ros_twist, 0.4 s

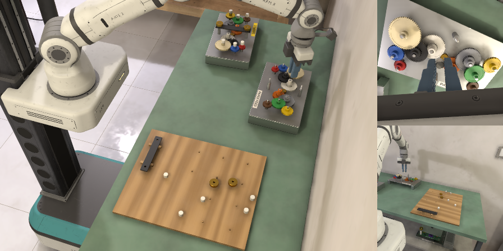R 720 242 974, -1 0 -100, 45 -89 -1, 12. Base. Camera 714 -822 1893, -20 62 -76, 95 31 0

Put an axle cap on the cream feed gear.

twist: {linear: {x: 0.012, y: 0.153, z: -0.024}, angular: {x: -0.01, y: 0.00, z: -0.22}}
gripper: {position: 0.000}
cmd_vel: {linear: {x: 0.000, y: 0.000}, angular: {z: 0.000}}
